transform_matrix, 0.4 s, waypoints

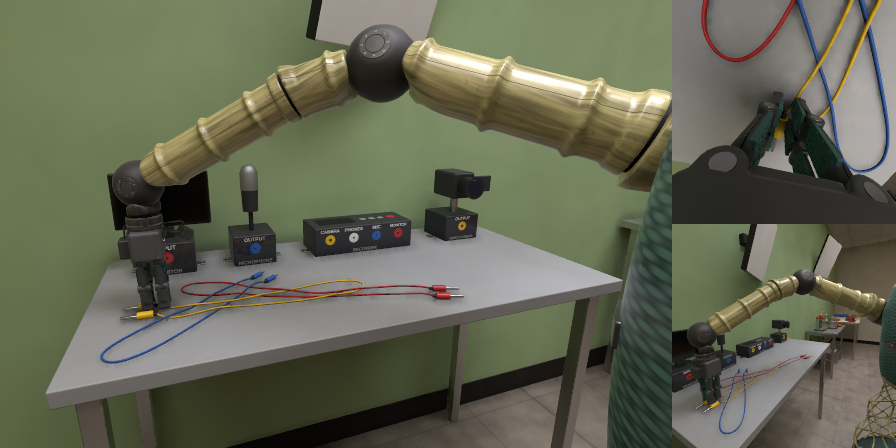R 934 76 22, -1 -1 -100, -83 56 0, 14. Base. Camera 209 443 372, 58 -77 -26, -80 -60 0
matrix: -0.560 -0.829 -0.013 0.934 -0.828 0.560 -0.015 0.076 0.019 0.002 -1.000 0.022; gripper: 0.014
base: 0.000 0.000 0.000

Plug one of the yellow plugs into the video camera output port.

matrix: -0.607 -0.795 -0.005 0.920 -0.794 0.607 -0.036 0.048 0.032 -0.018 -0.999 0.058; gripper: 0.000
